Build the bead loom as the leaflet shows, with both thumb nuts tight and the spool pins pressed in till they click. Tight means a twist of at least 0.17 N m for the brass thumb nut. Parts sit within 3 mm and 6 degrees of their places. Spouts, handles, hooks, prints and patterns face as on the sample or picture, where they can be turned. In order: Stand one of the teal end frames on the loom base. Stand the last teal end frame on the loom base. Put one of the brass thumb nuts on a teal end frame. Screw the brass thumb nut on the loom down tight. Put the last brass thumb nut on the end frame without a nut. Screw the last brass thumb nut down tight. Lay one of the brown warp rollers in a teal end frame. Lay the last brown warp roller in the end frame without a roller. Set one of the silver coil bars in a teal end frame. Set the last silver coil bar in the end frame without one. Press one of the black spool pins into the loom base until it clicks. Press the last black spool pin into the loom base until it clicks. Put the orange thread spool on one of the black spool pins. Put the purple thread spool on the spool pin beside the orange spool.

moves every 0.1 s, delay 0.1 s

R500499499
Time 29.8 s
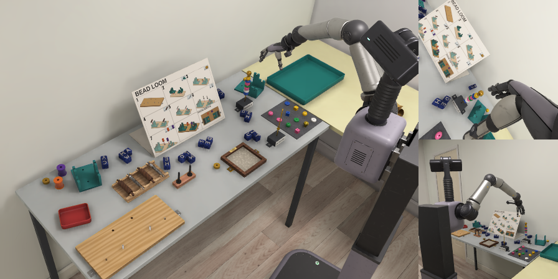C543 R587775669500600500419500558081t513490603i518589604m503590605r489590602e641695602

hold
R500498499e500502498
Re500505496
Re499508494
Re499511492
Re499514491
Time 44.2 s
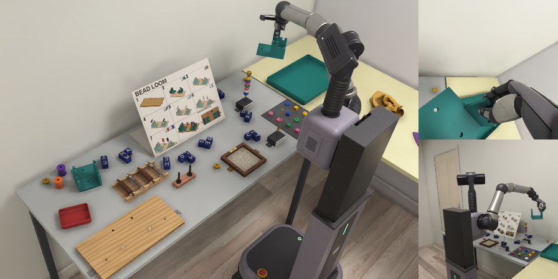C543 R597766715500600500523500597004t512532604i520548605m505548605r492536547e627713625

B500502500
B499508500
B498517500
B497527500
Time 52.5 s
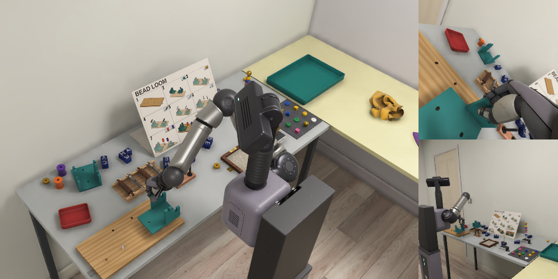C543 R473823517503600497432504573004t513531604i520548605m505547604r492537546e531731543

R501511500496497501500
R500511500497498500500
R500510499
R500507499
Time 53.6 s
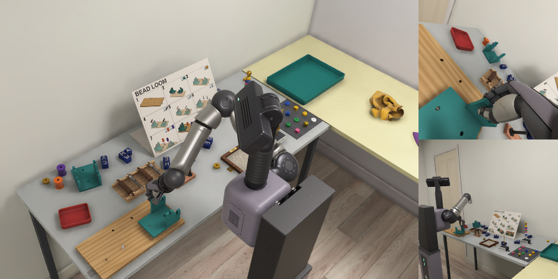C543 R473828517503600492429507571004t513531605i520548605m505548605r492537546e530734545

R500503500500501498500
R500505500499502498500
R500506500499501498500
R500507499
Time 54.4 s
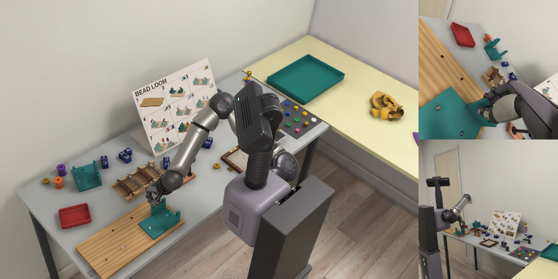C543 R473831517505600492431510572004t513531605i520548605m505548605r492537546e528736544

hold
hold
Rt501510497i499496499m500496499
R500500500500501500500t501500500i499500500m500499500
Rt500498500i499502500m500501500
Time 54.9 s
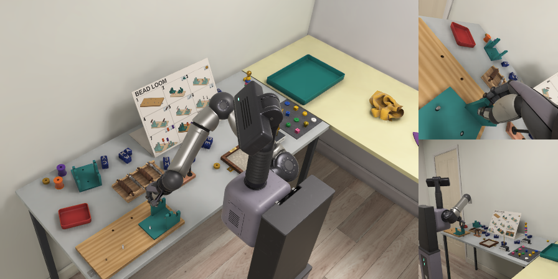C543 R473831517505600492431510572005t512531605i521548606m505548605r492537546e528736544

Rt500498500i500503500m500503500
Rt500497500i500504500m500504500
R500498499t500492500i500508500m500508500r500499502
R500491500i500507500r500499504
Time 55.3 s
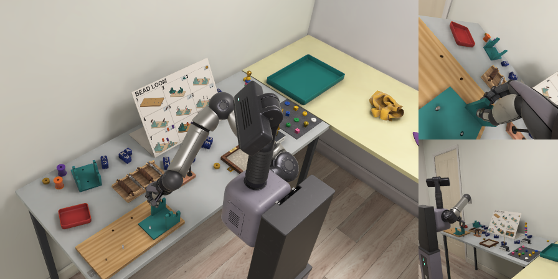C543 R473831517505600492432510572012t512527605i520551606m505551605r492537547e528736544

R500481502500499500500m500505500r500499504
R505473511500498500500r500499505e521486511
R511469521500497500500r500499504e531484518
R521476535500496500500r500499504e540486527
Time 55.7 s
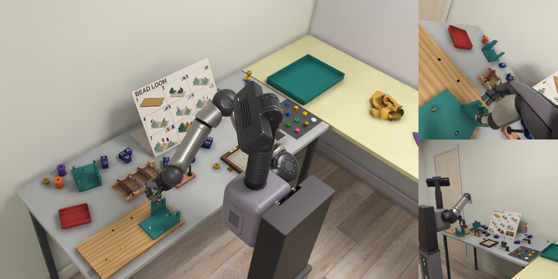C543 R474825519505600492431510571024t512521605i520557606m505557605r492535552e531733545

R528486546500496500500e546490531
R533495553500495500500e550495533
R534498555500495500500e553499531
R534500555500495500500r500500501e554502529
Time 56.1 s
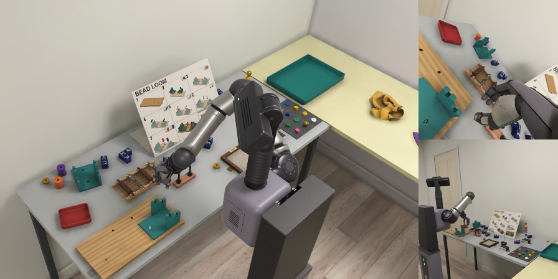C543 R482820534506600492427510568024t512521605i520558606m505558605r492534555e544729555

R533502552500495500500e552505525
R527506542500495500500
R520510531
R511509517
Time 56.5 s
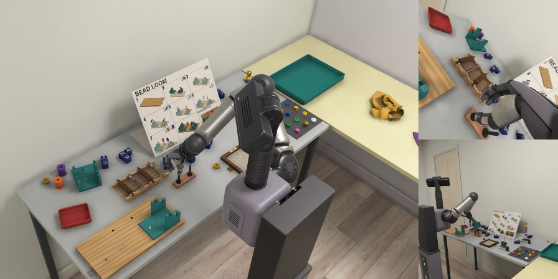C543 R490821549506600492424509564024t512520605i520558606m505558605r492534556e561730565

hold
R501502502
hold
hold
hold
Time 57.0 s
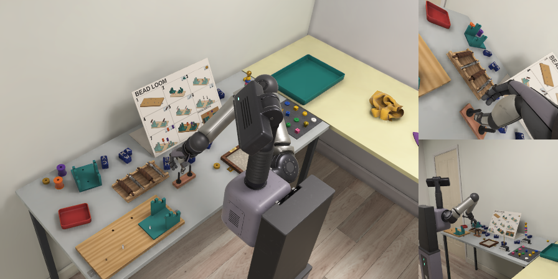C543 R493823554506600492423510563024t512520605i520558606m505558605r492534556e564732567

B501501505
B503502515
B504504527
B506505537
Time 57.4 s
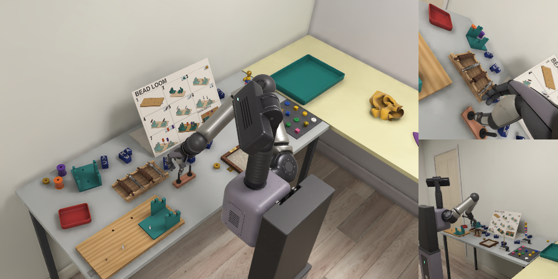C543 R490823552506600492421509561024t512520605i520558606m505558605r492534556e562732567

B508507546
B509508555
B510509563
B511510569
